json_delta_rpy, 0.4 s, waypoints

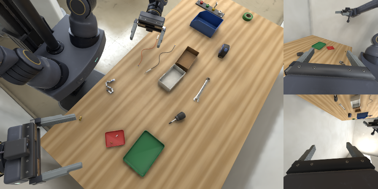R 453 -319 390, 71 67 -19, -70 70 -13, 105. L 423 145 238, 19 -97 -14, -98 -20 5, 110. Camera 593 -285 772, -12 35 -93, 89 45 5

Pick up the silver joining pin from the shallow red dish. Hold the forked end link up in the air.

{"right": {"position": {"x": -5.7, "y": 6.3, "z": -52.0}, "rotation": {"roll": -14.2, "pitch": -2.2, "yaw": -4.2}, "grip": 0.40}, "left": {"position": {"x": -7.1, "y": -43.4, "z": -21.5}, "rotation": {"roll": 8.0, "pitch": 22.0, "yaw": 13.3}, "grip": 0.38}}
